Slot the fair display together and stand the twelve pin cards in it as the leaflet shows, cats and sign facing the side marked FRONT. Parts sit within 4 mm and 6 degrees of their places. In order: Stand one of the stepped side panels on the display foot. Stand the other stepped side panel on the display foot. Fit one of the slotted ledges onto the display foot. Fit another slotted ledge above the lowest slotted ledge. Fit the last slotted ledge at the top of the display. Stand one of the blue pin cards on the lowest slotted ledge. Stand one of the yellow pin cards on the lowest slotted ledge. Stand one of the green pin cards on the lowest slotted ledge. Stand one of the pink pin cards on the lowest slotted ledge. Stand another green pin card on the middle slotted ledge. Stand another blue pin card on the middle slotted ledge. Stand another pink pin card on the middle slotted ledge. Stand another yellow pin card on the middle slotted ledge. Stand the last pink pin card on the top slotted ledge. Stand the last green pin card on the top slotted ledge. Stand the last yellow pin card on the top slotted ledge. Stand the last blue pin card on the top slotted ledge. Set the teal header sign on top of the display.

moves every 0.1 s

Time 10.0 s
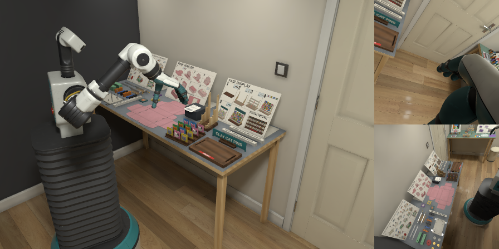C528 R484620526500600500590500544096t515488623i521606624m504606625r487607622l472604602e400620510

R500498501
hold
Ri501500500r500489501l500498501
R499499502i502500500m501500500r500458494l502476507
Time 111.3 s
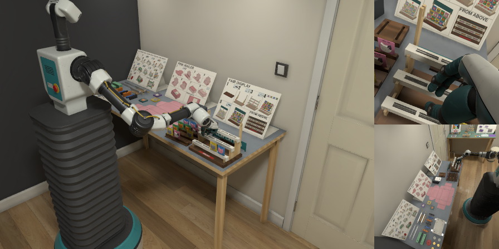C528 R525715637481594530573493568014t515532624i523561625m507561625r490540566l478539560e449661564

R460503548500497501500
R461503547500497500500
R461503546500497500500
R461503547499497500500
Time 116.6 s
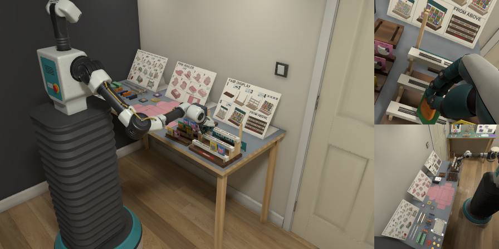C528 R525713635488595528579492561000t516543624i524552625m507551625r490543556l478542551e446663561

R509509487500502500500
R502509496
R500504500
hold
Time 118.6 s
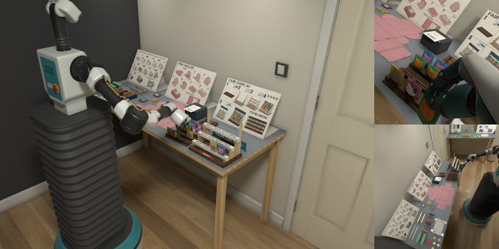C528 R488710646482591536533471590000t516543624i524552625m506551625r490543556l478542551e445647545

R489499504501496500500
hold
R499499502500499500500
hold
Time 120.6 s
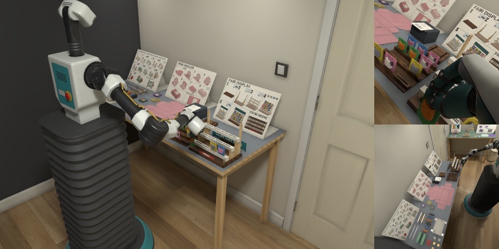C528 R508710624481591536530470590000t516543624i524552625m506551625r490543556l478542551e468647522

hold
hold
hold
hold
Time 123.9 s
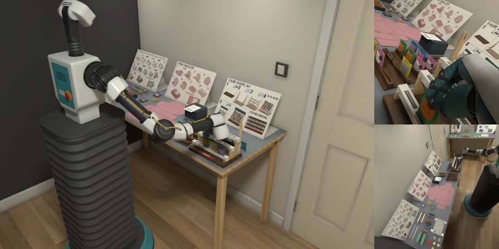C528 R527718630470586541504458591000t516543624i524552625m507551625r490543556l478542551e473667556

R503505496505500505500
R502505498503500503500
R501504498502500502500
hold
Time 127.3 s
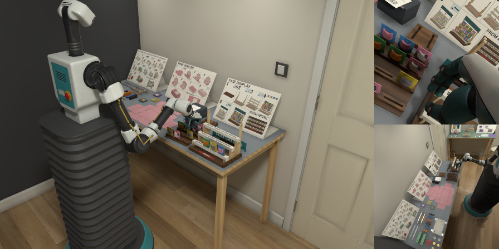C528 R506712649492598516562492578014t515532624i524561625m507561625r490540566l479539560e441691571

R496498504
R498499501499501500500
hold
hold
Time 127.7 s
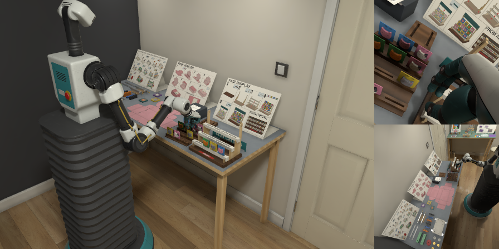C528 R505712650493599513565495576014t515532624i524561625m507561625r490540566l479539560e439692574

hold
B501508500
B502522500
B502537499
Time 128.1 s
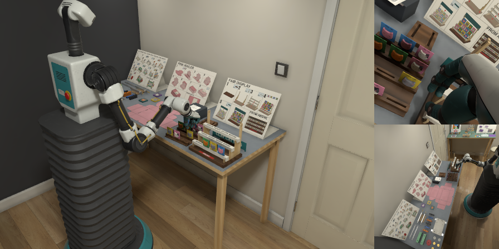C528 R504712652493599513565495576014t515532624i524561625m507561625r490540566l479539560e436692577

B503548499
B503550500
B503545500
R503500497 B502532500
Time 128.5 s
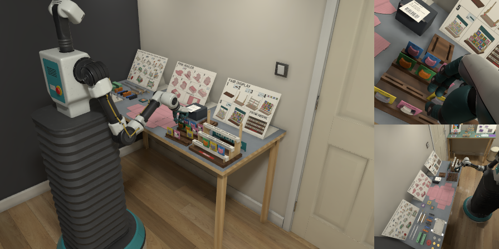C528 R487711668494599513565495576014t515532624i524561625m507561625r490540566l479539560e421692591

B501515500
hold
hold
hold
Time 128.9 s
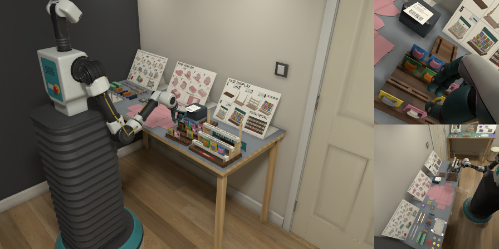C528 R487712669493599513565495576014t515532624i524561625m507561625r490540566l479539560e420692592

hold
hold
hold
hold
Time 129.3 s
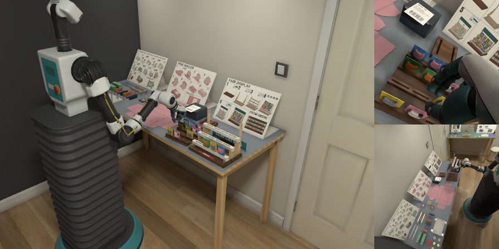C528 R485711670493599513565495576014t515532624i524561625m507561625r490540566l479539560e419692594

hold
R501506499
R500513499
R499522499
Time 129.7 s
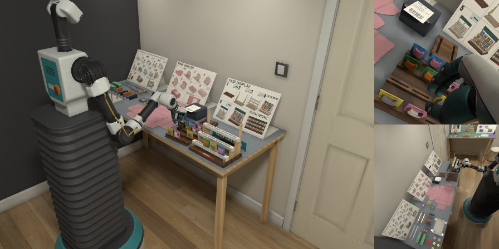C528 R486714669493599513565495576014t515532624i524561625m507561625r490540566l479539560e419692593

R500526498
R500525498
R500518499
R499510500
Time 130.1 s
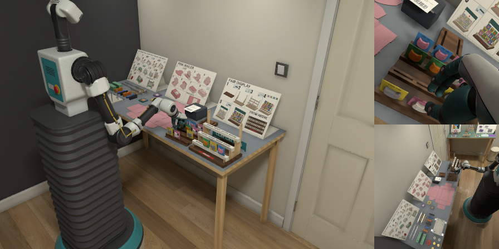C528 R486723669493599513565495576014t515532624i524561625m507561625r490540566l479539560e417693591

hold
hold
hold
R499504501
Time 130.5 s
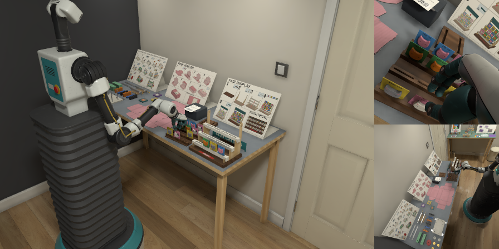C528 R486725669493599513565495576014t515532624i524561625m507561625r490540566l479539560e416693592

R499509501t500505500i500496500m500495500
R498512501
R498511502i500496500m500495500
R498507502t500504500i500496500m500495500
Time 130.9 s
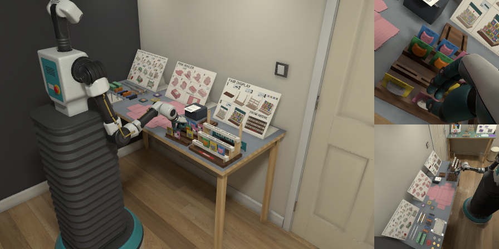C528 R486729669493599513565495576004t515537624i524557625m507556625r490540566l479539560e415693592

R499502501t500504500i500496500m500495500
R500494500t500504500i500495500m500495500
R500489500t500505500i500496500
R500481500t500504498i499499499m499498498l500500499
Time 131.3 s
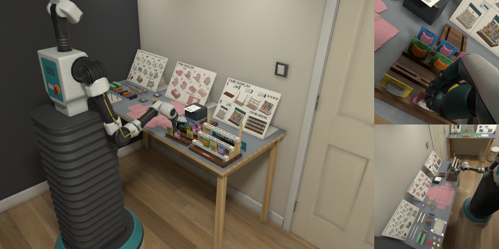C528 R486728669493599513565495576000t515539625i524553626m507552626r490540566l479539560e415693592

R499477500t500507497i499499499m499497498r500500497l501500497
R499481500m499497498
Rt501508498i499496499m500495499r500500497l501500497
Rm500495498r500500497l500500497
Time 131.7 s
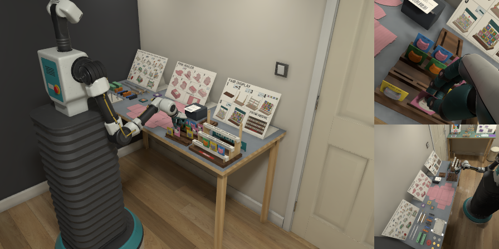C528 R486722669493599513565495576000t515540624i524553625m507552626r491540563l479539556e416693592

R499499501
Rr500500497l500501498
hold
R500498500t501509497i499495498m499495498r499501498l500501499
R504497496t501511496l500501499
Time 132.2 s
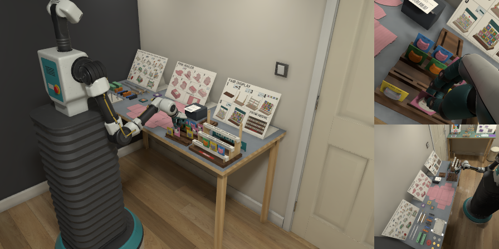C528 R486722669493599513565495576000t515540625i523553626m507552626r491540560l479540554e416693592

R511494490500500499500m499494497r500501498l500501498
R521491482499501498500i499495498r500501498
R529488475499501497500l500501498
R535487470499501496500
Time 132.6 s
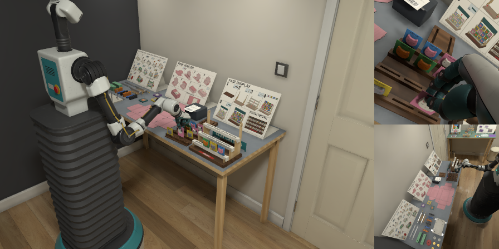C528 R493720663495599512565494575000t515540624i524553625m506551626r490541557l478541552e424690585

R537486467499501496500r500501499
R538485467498501496500
R538484467498501496500
R536487469499501496500t500511496r499501499
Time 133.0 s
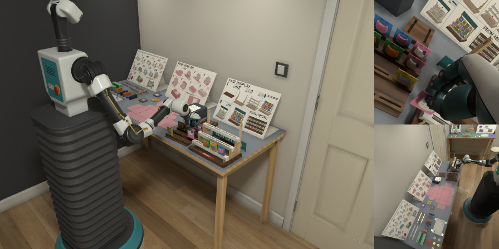C528 R509715650500599510566492575000t515540624i524553625m506551626r490542556l478542551e436681571

R531492473499501496500
R521501482
R510508491
R502508498
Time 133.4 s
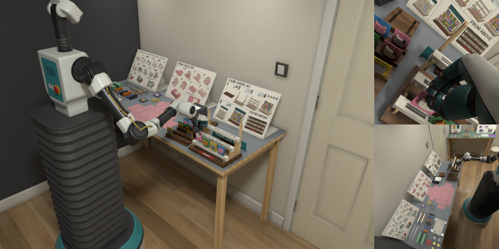C528 R518715642504599509566491574000t515540624i524552625m506551626r489543556l478542551e441675566

hold
hold
R499499500
hold
hold
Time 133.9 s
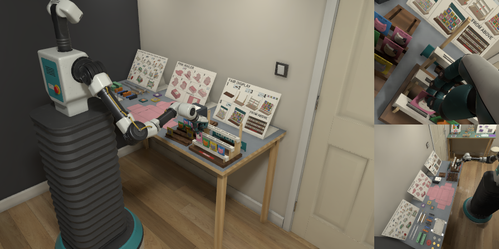C528 R518716642504599509566490574000t515540624i524552625m506551626r489543556l478542551e441675566

R499499501499501499500
R498500501498502499500
R498501501498502499500
R499502501
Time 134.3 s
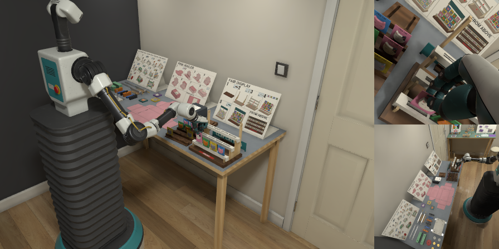C528 R518717642505600507568491573000t515540624i524552625m506551626r489543556l478542551e440677567

R499503500
R499503500
R498502501
R497500503
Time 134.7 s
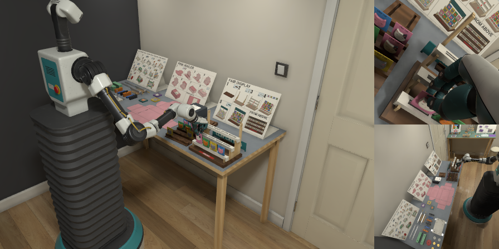C528 R518718642505600507568491573000t515540624i524552625m506551626r489543556l478542551e439677568

R497499504
R497498503
R499499500503500502500
R502501497505500505500
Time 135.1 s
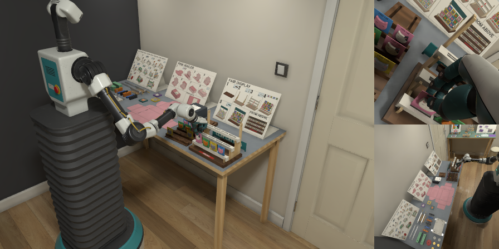C528 R517718643503599509568491573000t515540624i524552625m506551626r489543556l478542551e439678568

R503503495506500506500
R503504496505500505500
R502505497504500503500
R501504498
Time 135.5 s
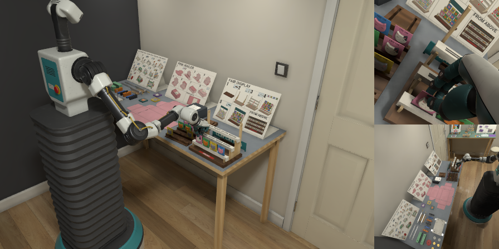C528 R519721641498599516568490572000t515540624i524552625m506551626r489543556l478542551e441675565

R500502499501500501500
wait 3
R499498501t500505498i499498499m500497498
Rt500499500i500499500m500499500
Rt500498500i500502500m500502500
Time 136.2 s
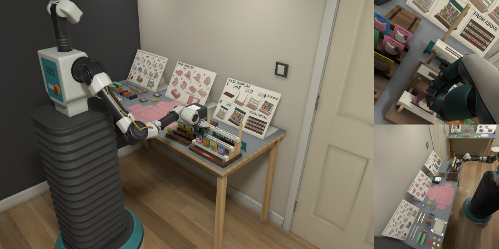C528 R519721641497599516568491572000t515539624i524553625m506552626r489543556l478542551e441675565

Rt500496500i500504500m500504500
Rt500493500i501509500m500510500r500499502l500499501
Rt500494500i500507500r501497503l501497503
Rt500497500m500505500r500498506l501498505
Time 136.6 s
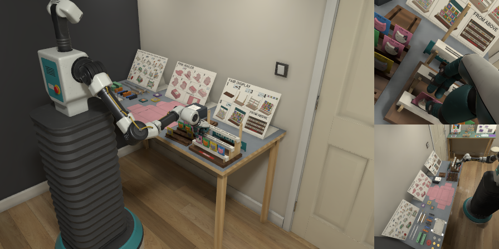C528 R519721641497599516568491572012t515533624i524560625m506560626r490541558l478540552e441675565

R499496500r500499504
R499488500r500500503l500500502
R498481504r500500502l500500502
R494479516499499500500r500500502
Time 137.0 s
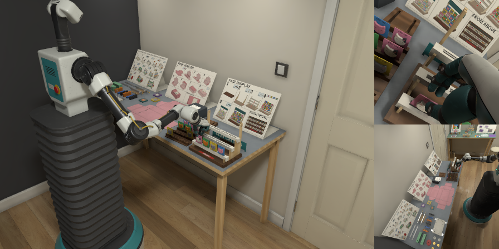C528 R518718641497599516568491572014t515532624i524561625m506561626r490540562l478539556e442673564

R490483532499499501500r500500502
R485492546499499501500r500500502l501500502
R482499555499499501500r500500502
R480503558499498501500r500500502
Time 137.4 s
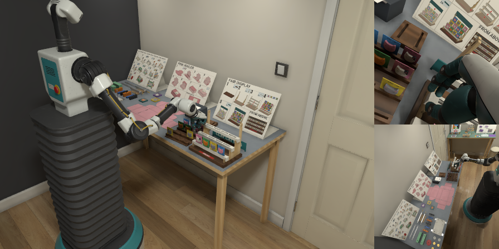C528 R514714656495599515568492573014t515532624i524561625m506561626r490540565l479539559e439681580

R480503558499498501500l500500501
R481503558
R481504556499499501500
R483509548
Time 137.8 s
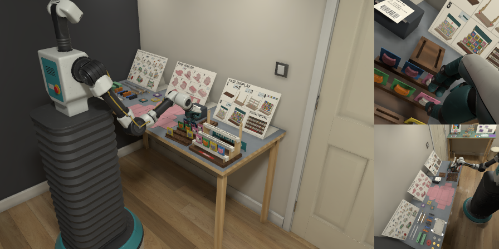C528 R508716676494599514566494575014t515532624i524561625m506561626r490540566l479539559e433685605

R486515538499499500500
R492519521
R496518508
R499511500
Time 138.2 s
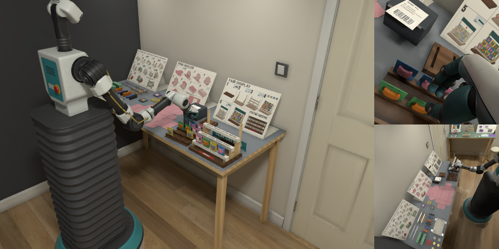C528 R504723689493599513565495575014t515532624i524561625m506561626r490540566l479539559e429685615

hold
hold
hold
hold
R498503500
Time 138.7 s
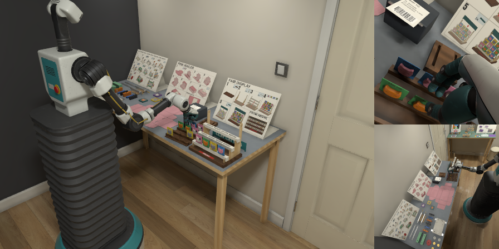C528 R503725689493599513565495575014t515532624i524561625m506561626r490540566l479539559e429685615

R498509501t500505500i500496500m500494500
R497512501
R498511501t500505500i500495500m500494500
R498506500t500505500i500495500m500494499
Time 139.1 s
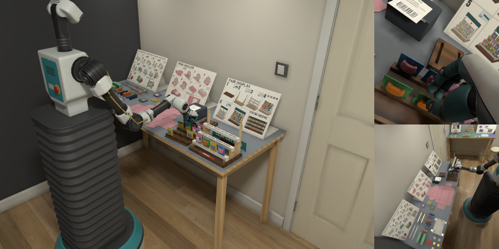C528 R503729689493599513565495575005t515537624i524557625m506555626r490540566l479539559e428685616

Rt500505500i500495500
R499494500t500505500i500495500
R499489500t500503498i500499499
R499481500t501506497i499498498m499496498r500500497l500501498
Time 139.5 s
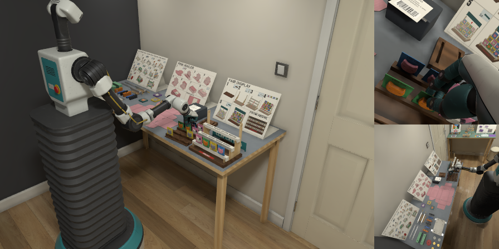C528 R503728689493599513565495575000t515539625i524553626m507553626r490540566l479539559e428686616

R499476500i499499499l501500497
R499481500t501507498i499497499m500495498r500500497l501500497
Rm500496499r500500497l501500498
Rr500500497l500500498
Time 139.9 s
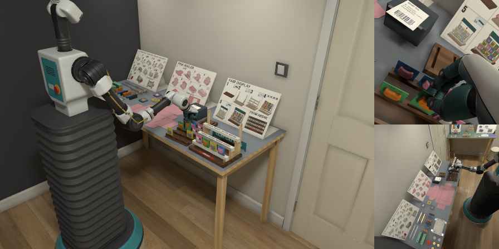C528 R503722689493599513566495575000t515540624i523553625m507552625r490540562l479539556e429685615

R499498500
Rt500507498r500501498l500501498
R500496496t501510497i499496499m500495497r500501498
R503492489r500501498l500501498
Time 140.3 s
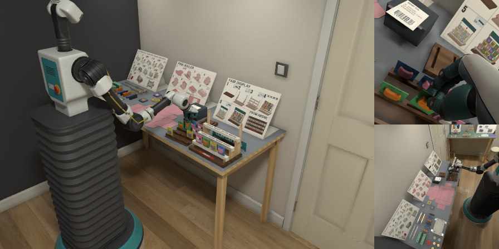C528 R503722689493599513565495575000t515540624i523553625m506551626r490541560l479540554e429685615

R507485478500500499500i499495498r500501498l500501498
R511479467499500498500r500501498
R515474458
R517471454499500498500
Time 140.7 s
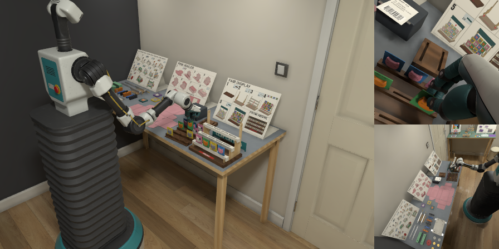C528 R508716677495599512565494575000t515540624i523553625m507551625r490542557l478541552e433685605

R518470452499499498500i499496499r499501499l500501499
R518470452499499497500
R521472451498500497500
R524475452
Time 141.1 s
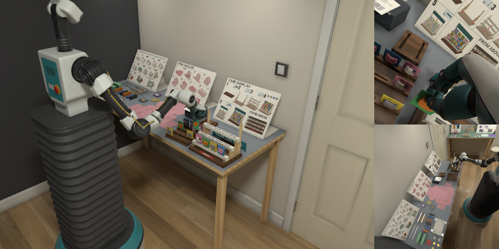C528 R515705659499599511565493576000t515540624i523553625m507551625r490542556l478542551e442679584

R528480453498500498500
R533484454499500497500
R537489456499500497500
R542494459499500497500
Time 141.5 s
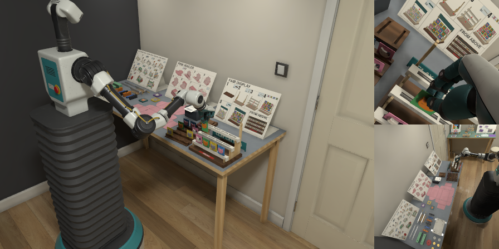C528 R528699641502600509565492576000t515540624i523553625m507551625r490542556l478542551e451666567

R544499462499500497500
R545502464499500497500
R544505466498500497500
R542506469498500497500
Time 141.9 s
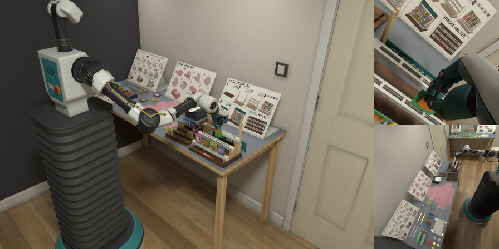C528 R546700626505600507564491576000t515540624i523553625m507551625r490542556l478542551e457659567

R532510476
R518513486
R506513495
hold
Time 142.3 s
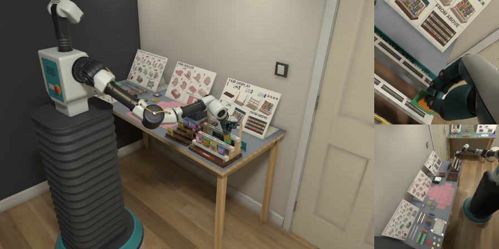C528 R555705619506600506564491576000t515540624i523553625m507551625r490542556l478542551e461658574

hold
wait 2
Rt500510496r500501499
hold
R498499499501501500500
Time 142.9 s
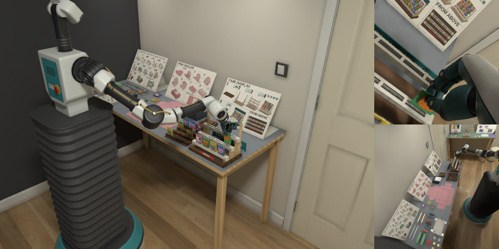C528 R555706619507600506564491576000t515540624i523553625m507551625r490543556l478542551e461658575

R499500499502501501500
R499500499502501502500
R499501500502501501500
R498502500
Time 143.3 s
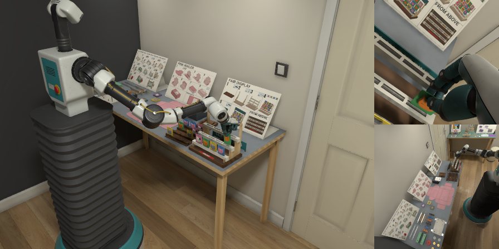C528 R555707619505599509565490575000t515540624i523553625m507551625r490543556l478542551e461658575

R498503500
R498501501
R497500502
R496498502
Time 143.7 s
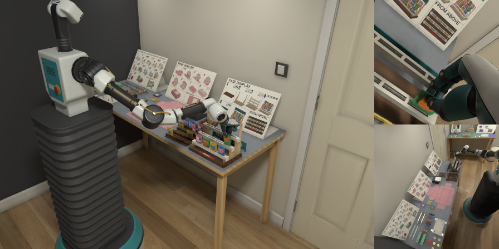C528 R555708619505599509565490575000t515540624i523553625m507551625r490543556l478542551e461659575

R495498502
R497498500501500502500
R500500498504500504500
R502501496506500506500
